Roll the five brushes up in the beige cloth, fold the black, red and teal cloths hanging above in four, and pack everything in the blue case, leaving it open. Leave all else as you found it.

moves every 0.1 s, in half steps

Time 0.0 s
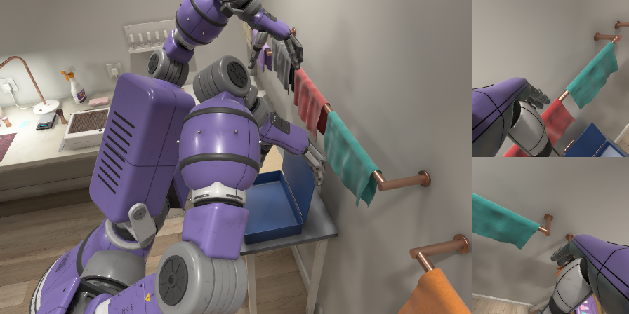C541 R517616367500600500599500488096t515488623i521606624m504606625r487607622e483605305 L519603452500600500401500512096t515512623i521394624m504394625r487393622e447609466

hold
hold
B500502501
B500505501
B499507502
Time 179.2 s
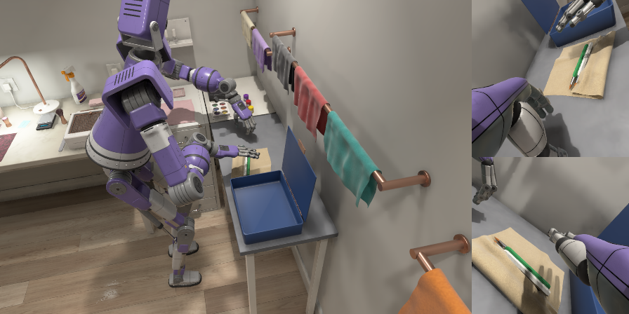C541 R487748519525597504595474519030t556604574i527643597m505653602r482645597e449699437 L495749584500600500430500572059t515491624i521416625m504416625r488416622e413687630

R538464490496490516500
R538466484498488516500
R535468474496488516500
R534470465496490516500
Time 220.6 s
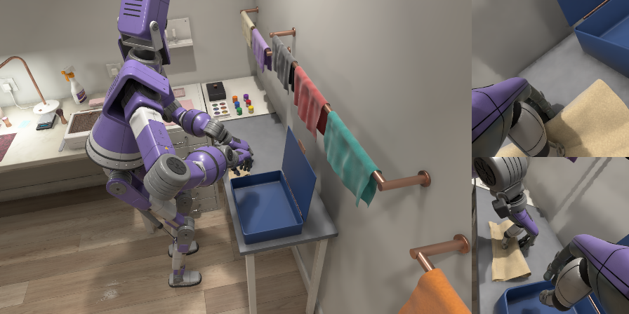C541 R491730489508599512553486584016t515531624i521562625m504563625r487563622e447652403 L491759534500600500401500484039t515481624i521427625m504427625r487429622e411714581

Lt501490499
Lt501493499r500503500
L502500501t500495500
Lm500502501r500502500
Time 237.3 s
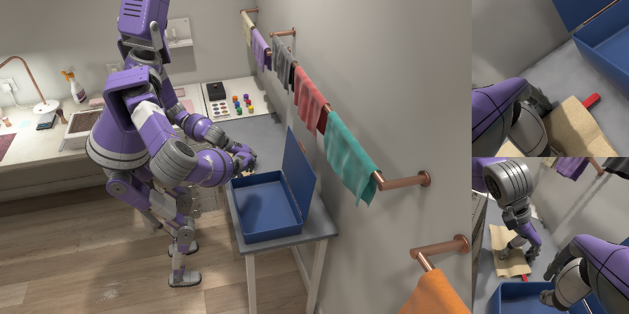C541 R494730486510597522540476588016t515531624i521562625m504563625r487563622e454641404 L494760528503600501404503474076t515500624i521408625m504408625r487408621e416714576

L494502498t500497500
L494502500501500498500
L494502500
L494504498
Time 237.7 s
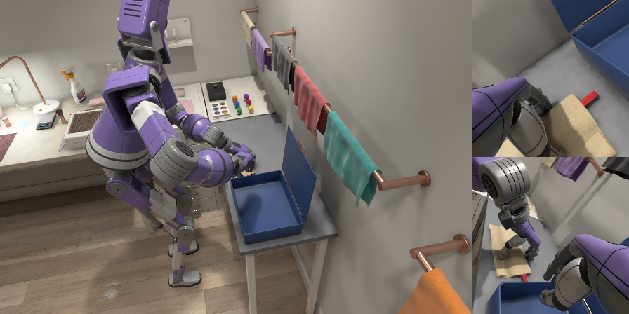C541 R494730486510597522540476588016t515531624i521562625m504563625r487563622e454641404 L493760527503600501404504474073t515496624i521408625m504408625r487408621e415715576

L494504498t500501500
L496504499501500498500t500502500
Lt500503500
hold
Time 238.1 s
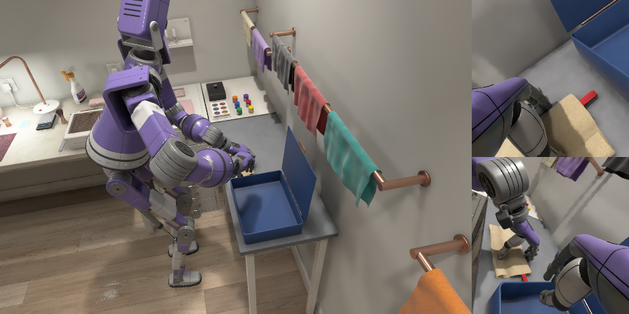C541 R494730486510597522540476588016t515531624i521562625m504563625r487563622e454641404 L492760527504600501404504474073t514497624i521408625m504408625r487408621e414715576

Lt501503500
Lt501503500
hold
hold
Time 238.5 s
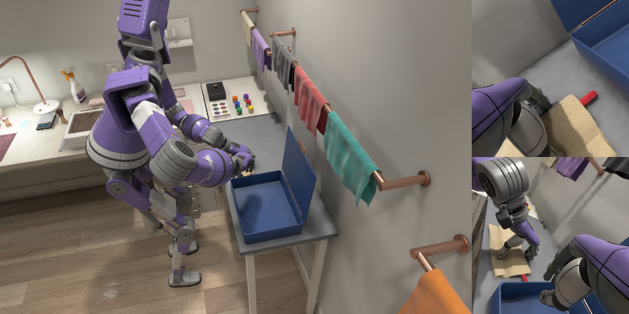C541 R494730486510597522540476588016t515531624i521562625m504563625r487563622e454641404 L492760527504600501404504474076t515499624i521408625m504408625r487408621e414715576

Lt501502500
hold
hold
hold
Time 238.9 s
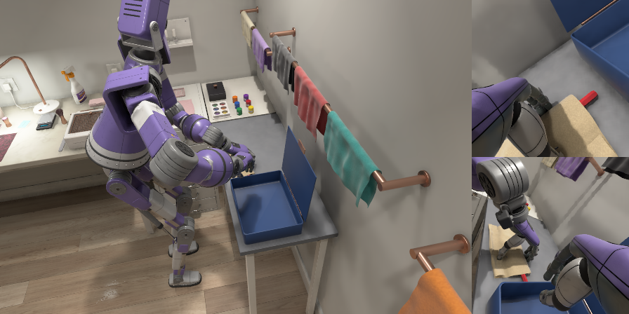C541 R494730486510597522540476588016t515531624i521562625m504563625r487563622e454641404 L492760527504600501404504474076t515499624i521408625m504408625r487408621e414715576

L499502502500500500500
L500498500
L502494501499500502500t501500500
L504490501499498502500
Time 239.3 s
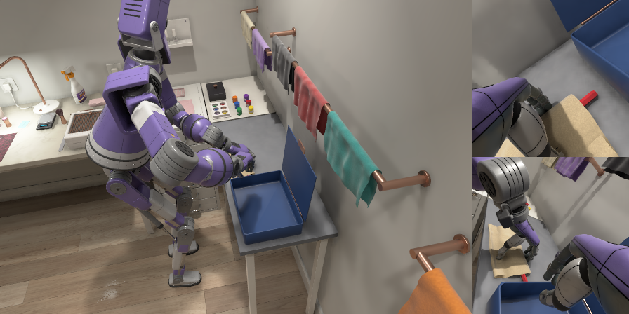C541 R494730486510597522540476588016t515531624i521562625m504563625r487563622e454641404 L492759527503600501404503474077t515500624i521408625m504408625r487408621e415715576

L509490503499498504500t500499500
L513492505499496504500
L515496505
L513500505499496502500
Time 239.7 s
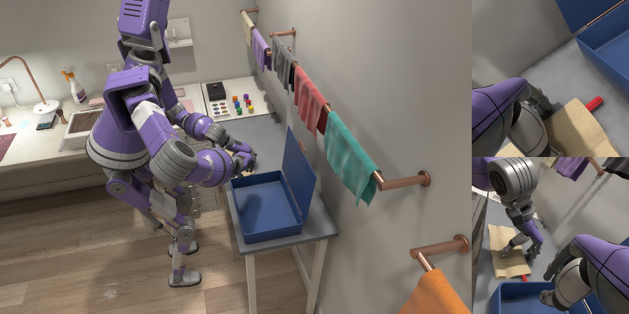C541 R494730486510597522540476588016t515531624i521562625m504563625r487563622e454641404 L494758528501600500404501472076t516499624i521408625m504408625r487407621e417714575

L509504503
L506506502
L502508501
L500506500
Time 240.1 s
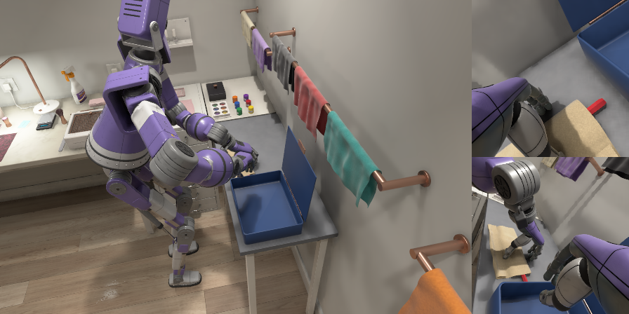C541 R494730486510597522540476588016t515531624i521562625m504563625r487563622e454641404 L495759528500600500404500471076t516499624i521408625m504408625r487407621e417714574

hold
hold
hold
Lt499498500i500502500m500502500r500502500
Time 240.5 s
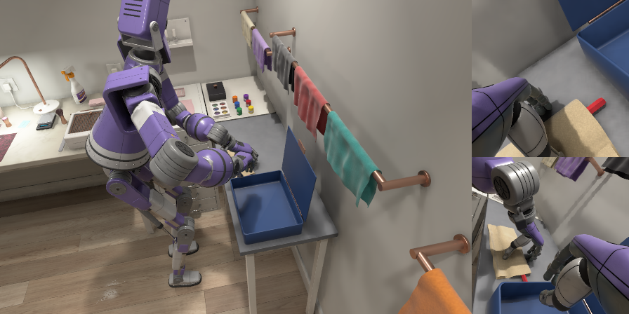C541 R494730486510597522540476588016t515531624i521562625m504563625r487563622e454641404 L495759528500600500404500471076t516499624i521408625m504408625r487407621e417714574

L498500499t499493500i500508500m500507500r500508500
Lt500488500i500512500m500512500r500513500
L496502499t500488500i500512500m500512500r500512500
Lt500489500i500512500m500512500r500512500
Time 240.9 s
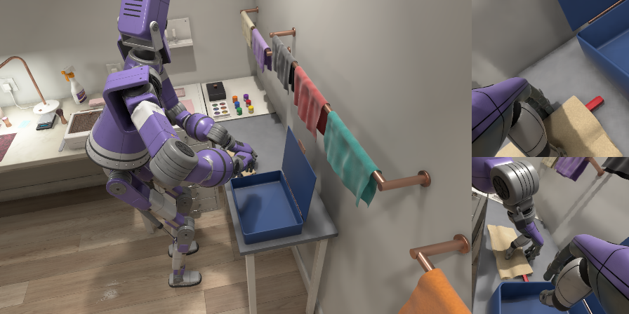C541 R494730486510597522540476588016t515531624i521562625m504563625r487563622e454641404 L495759528500600500404500471054t515489625i521420625m504419625r487420621e417714574

Lt500490500i500512500m500512500r500512500
L498500499t500490500i500512500m500512500r500512500
Lt500490500i500512500m500512500r500511500
L496500499t500497500i500505500m500506500r500505500
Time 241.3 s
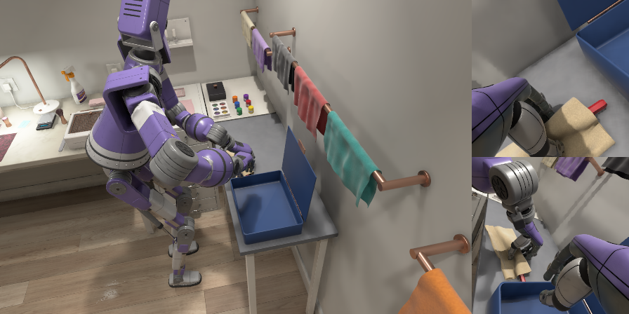C541 R494730486510597522540476588016t515531624i521562625m504563625r487563622e454641404 L495759528500600500404500471029t515478625i521434626m504434626r487435622e417714574

Lm500502499r500505500
Lt500492498i500505498m500504498r500506500
Lt500490498i500506499
Li500505499
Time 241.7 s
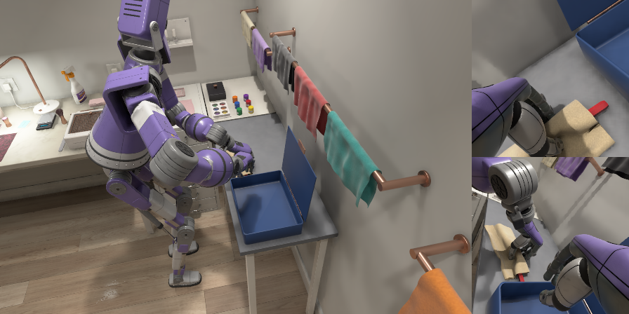C541 R494730486510597522540476588016t515531624i521562625m504563625r487563622e454641404 L494759528500600500404500471023t515476624i521437625m504437625r487440622e417714574

Lr501502499
Li500505499m500502500
hold
Lt500492499
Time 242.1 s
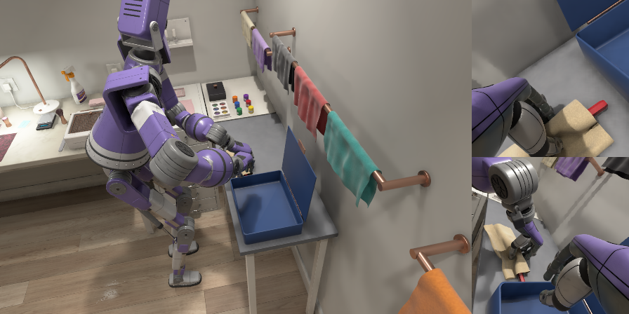C541 R494730486510597522540476588016t515531624i521562625m504563625r487563622e454641404 L494759528500600500404500471022t515475624i521438626m504438625r488441621e417714574

Lm500502500
Li499505498
Lt500491498i499506498m500503499
hold
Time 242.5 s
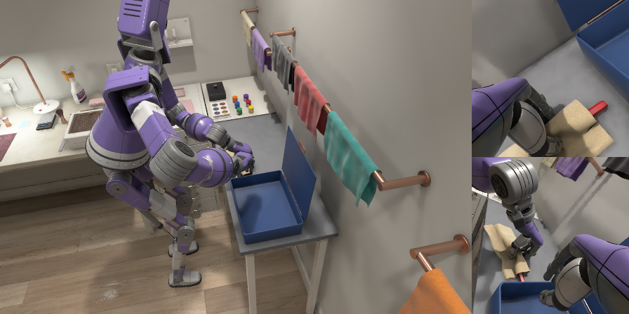C541 R494730486510597522540476588016t515531624i521562625m504563625r487563622e454641404 L494759528500600500404500471022t515475625i521438625m504439625r488441621e417714574

hold
hold
L497506501
hold
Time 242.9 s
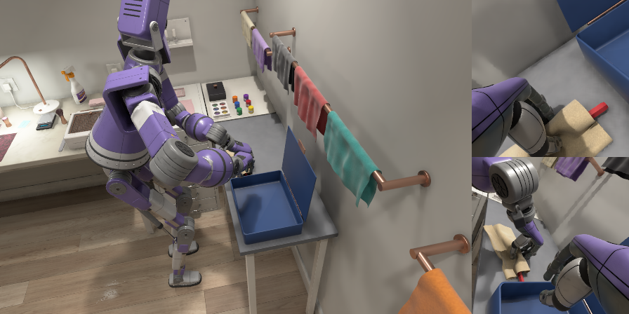C541 R494730486510597522540476588016t515531624i521562625m504563625r487563622e454641404 L494758528500600500404500471018t515473624i521439625m504439625r488441621e417714574

Lt501493499i500505499
hold
hold
Lm500502500
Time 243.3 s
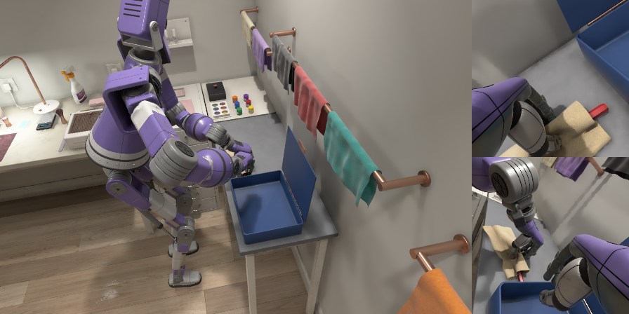C541 R493730486510597522540476588016t515531624i521562625m504563625r487563622e454641404 L494758528500600500404500471016t515471624i521441625m504440625r488442621e417714574

Lm500502500
hold
Li500503499
Lt501495499
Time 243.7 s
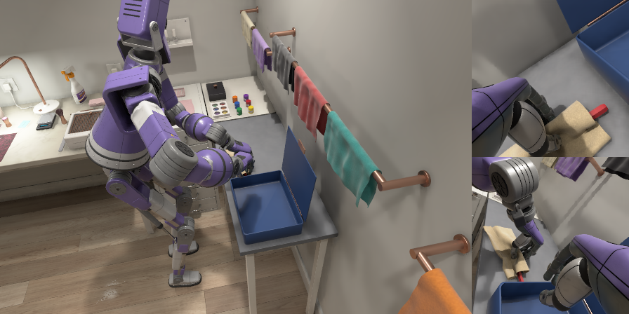C541 R493730486510597522540476588016t515531624i521562625m504563625r487563622e454641404 L494758528500600500404500471014t515470623i521442625m504440625r488442621e417714574

hold
hold
hold
hold
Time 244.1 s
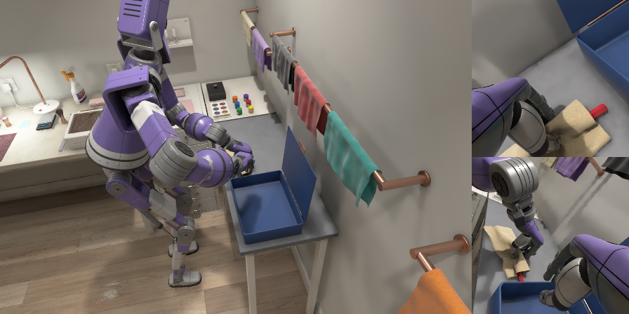C541 R493730486510597522540476588016t515531624i521562625m504563625r487563622e454641404 L494758528500600500404500471013t515470623i521442624m504440625r488442621e417714574

hold
hold
L499510502
L499508502
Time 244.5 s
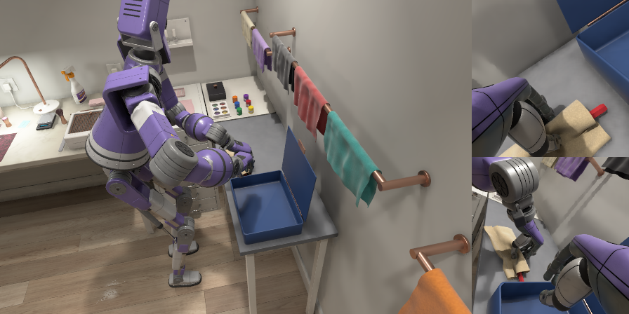C541 R493730486510597522540476588016t515531624i521562625m504563625r487563622e454641404 L494758528500600500404500471013t515470623i521442624m504441625r488442621e417714574

L499504504
L499502504
L499498504
L499494502m500502500
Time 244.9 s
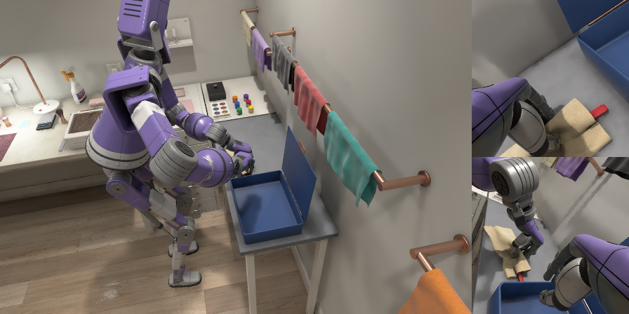C541 R494730486510597522540476588016t515531624i521562625m504563625r487563622e454641404 L494758528500600500404500471013t515469623i521442624m504441625r488442621e416715574

L501490504
L502486507t500498500i500502500r500499500
L501486509
L501484509
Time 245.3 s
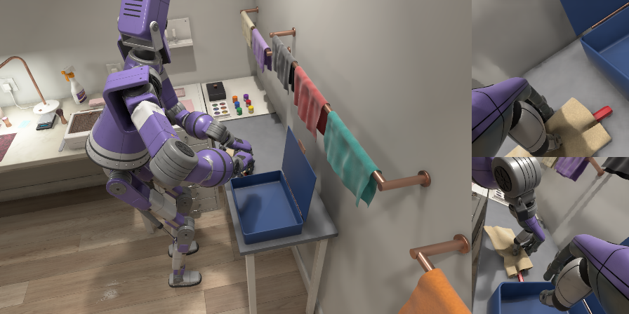C541 R494730486510597522540476588016t515531624i521562625m504563625r487563622e454641404 L494755529500600500404500471012t515469624i521442625m504442625r488442621e416714575

L501484509
L503486510t500497500r500499500
L503486510t500498500
L501488509
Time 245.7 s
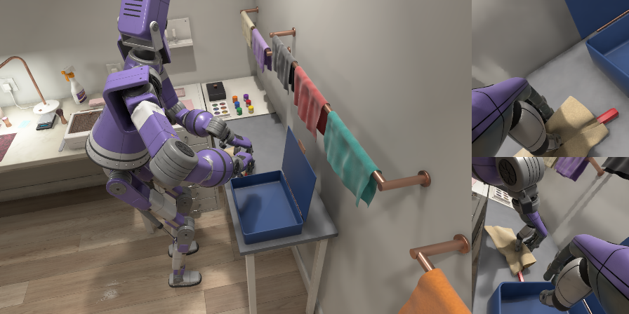C541 R494730486510597522540476588016t515531624i521562625m504563625r487563622e454641404 L495752531500600500404500471012t515470624i521442625m504442625r488441621e417714576

L500490506i500502500m500501500r500499500
L501496504t500499500e506498506
L501498503
Lr500499500
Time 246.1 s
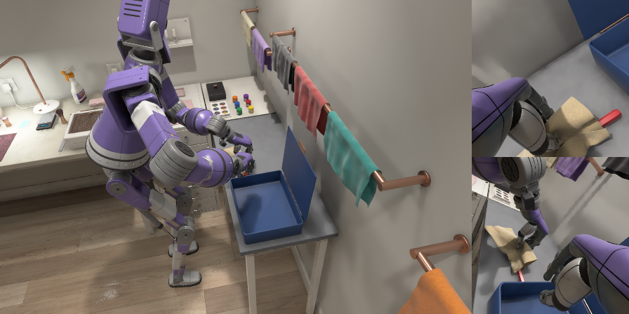C541 R494730486510597522540476588016t515531624i521562625m504563625r487563622e454641404 L495751532500600500404500471012t515470624i521443625m504443625r488440621e417714578

Lm500501500
hold
Lr500499500
hold
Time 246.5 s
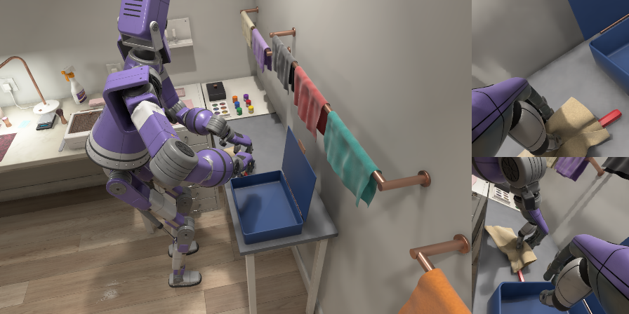C541 R494730486510597522540476588016t515531624i521562625m504563625r487563622e454641404 L495751532500600500404500471012t515470624i521443625m504444625r488439621e417714578

hold
L500502500500498500500r500499500
L503506499
L503510497
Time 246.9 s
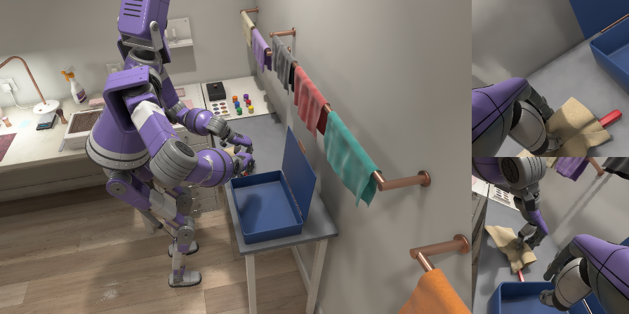C541 R494730486510597522540476588016t515531624i521562625m504563625r487563622e454641404 L495751532500600500405500470012t515470624i521443625m504444625r488438621e417714577

L506510494r500499500
L506512494500498500500
L508514495
L508514495500498500500r500499500
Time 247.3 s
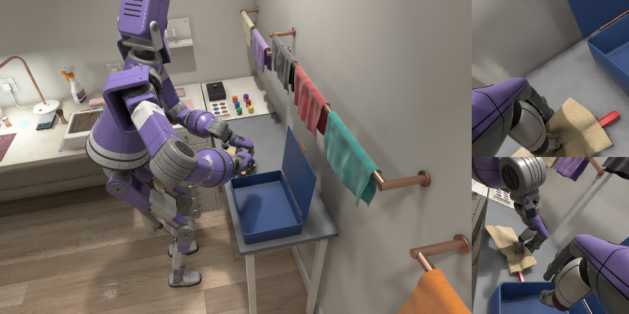C541 R494730486510597522540476588016t515531624i521562625m504563625r487563622e454641404 L497754531500600500405500469011t515469624i521444625m504444625r488437621e418714576

L508512496
L505510498500498500500
L503510497r500499500
L503510497500498500500
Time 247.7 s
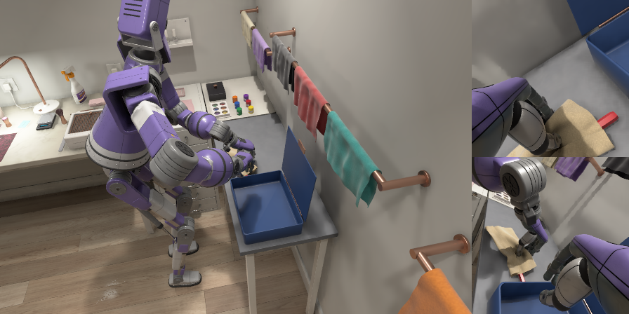C541 R494730486510597522540476588016t515531624i521562625m504563625r487563622e454641404 L498756530500600500405500468010t515469624i521444625m504444625r488436621e419714574

L503510497
Lr500499500
L503504499
hold
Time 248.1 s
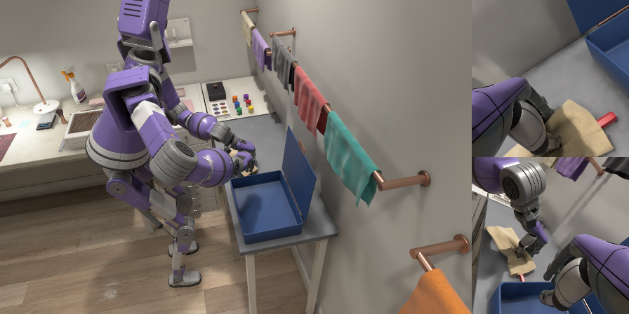C541 R494730486510597522540476588016t515531624i521562625m504563625r487563622e454641404 L498757530500600500405500467010t515469624i521444625m504444625r488435621e419714574

Lr500499500
L500502500500498500500
hold
hold
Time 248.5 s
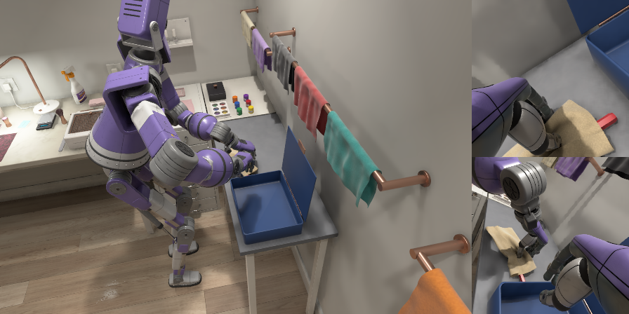C541 R494730486510597522540476588016t515531624i521562625m504563625r487563622e454641404 L498757530500600500406500467010t515469624i521444625m504444625r488434621e419714573

Lr500499500
Lt500502501i500497501m500497501r500497501
Lt500511501i500486502m500485502r500490501
Lt500520500i500476500m500475500r500484500
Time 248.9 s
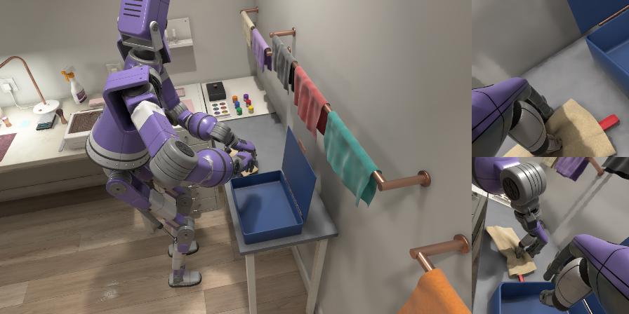C541 R494730486510597522540476588016t515531624i521562625m504563625r487563622e454641404 L498757530500600500406500467026t515475625i521435627m504434627r488427622e419714573

Lt500520499i500476499m500481499
Lt500516499m500486499r500491499
Lt500507499r500496500
Lt500502500
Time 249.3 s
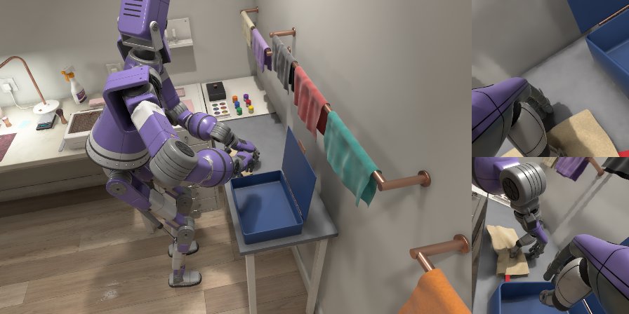C541 R494730486510597522540476588016t515531624i521562625m504563625r487563622e454641404 L498758530500600500406500467062t515493624i521415625m504416626r488415622e419714573

Lt500499500
hold
hold
hold
hold
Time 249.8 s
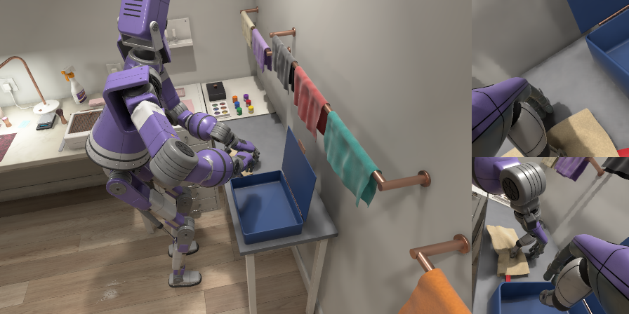C541 R494730486510597522540476588016t515531624i521562625m504563625r487563622e454641404 L498758530500600500406500467062t515492624i521415625m504415626r488414622e419714573

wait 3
L498500499
L498498499
L496498499
L496496499
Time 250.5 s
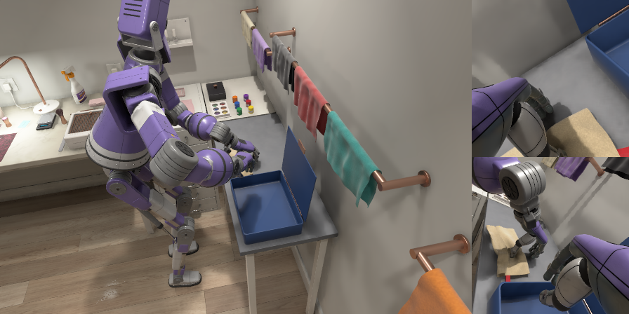C541 R494730486510597522540476588016t515531624i521562625m504563625r487563622e454641404 L498757530500600500406500467062t515492624i521415625m504415626r488414622e419714573

L496496499
L498494499
L496490499
L496484499
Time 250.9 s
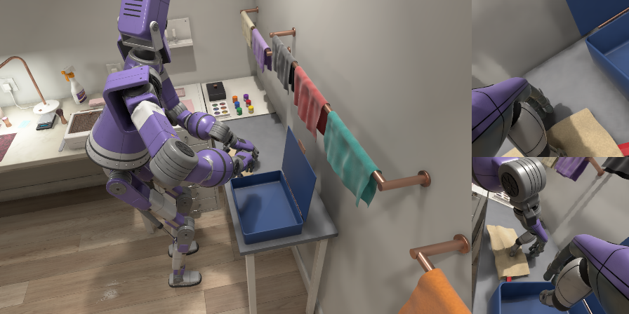C541 R494730486510597522540476588016t515531624i521562625m504563625r487563622e454641404 L497756529500600500406500467062t515492624i521415625m504415626r488414622e419714573

L495480496
L497478497
L495478496
L495476492500502500500
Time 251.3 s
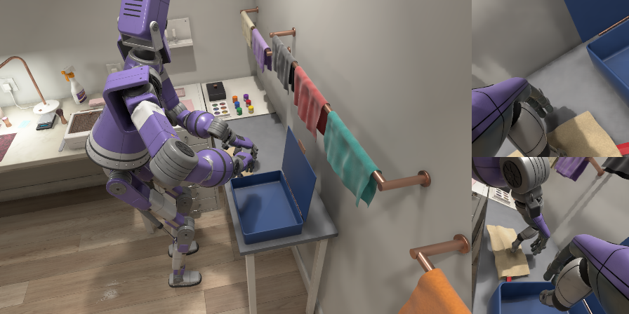C541 R494730486510597522540476588016t515531624i521562625m504563625r487563622e454641404 L496751529500600500406500467062t515492624i521415625m504415626r488414622e418714573

L492476487e507498498
L490476480500502500500
L486474474500504500500
L484476469500506500500
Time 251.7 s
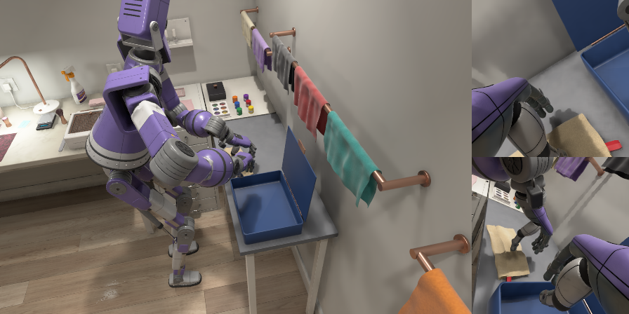C541 R494730486510597522540476588016t515531624i521562625m504563625r487563622e454641404 L494746524500600500405500469062t515492624i521415625m504415626r488414622e419714571

L483474464500506500500
L483476464500506500500
L486476469
L488482474500504500500
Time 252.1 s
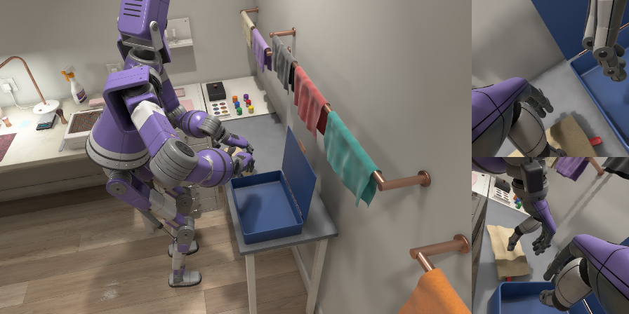C541 R494730486510597522540476588016t515531624i521562625m504563625r487563622e454641404 L490741517500600500404500472062t515492624i521415625m504415626r488414622e419714567

L492488482
L495494490
hold
hold
Rt500499500 L499500502t500498500i500501500m500501499
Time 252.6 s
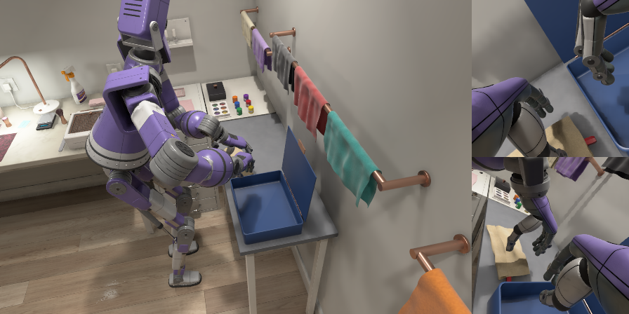C541 R494730486510597522540476588016t515531624i521562625m504563625r487563622e454641404 L490740516500600500404500473062t515492624i521415625m504415626r488414622e419714565

Rt500496500i500503500m500503500r500503500 L497500508500502500500t500493500i500506500m500506499r500506500
L495502515t500488500i500512500m500512500r500512500
L491502526500504500500t500488500i500512500m500512500r500512500
R499500502i500501500 L484502539500506500500t500490500i500512500m500512500r500512500
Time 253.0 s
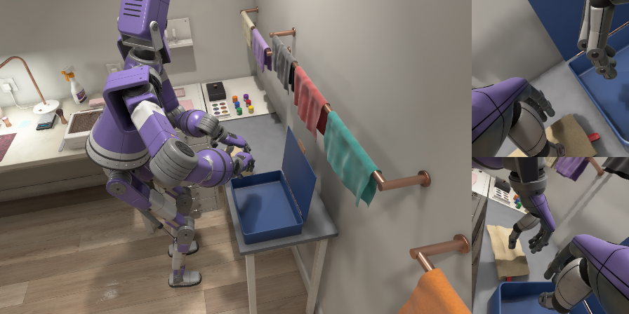C541 R494730486510597522540476588022t515528624i521565625m504565625r487566622e454641404 L488740518500600500403500475040t515481624i521426625m504426625r488425622e418714568

R496500511499502502500 L480504550500508500500t500491500i500505500m500505500r500505500e480502555
R492502516497506503500 L478504554499508502500t500498500i500505500m500505500r500505500e478500560
R488504521494510504500 L480504550500506500500t500497500e478498554
R489502524492514504500 L483502543500506500500t500499500m500501500
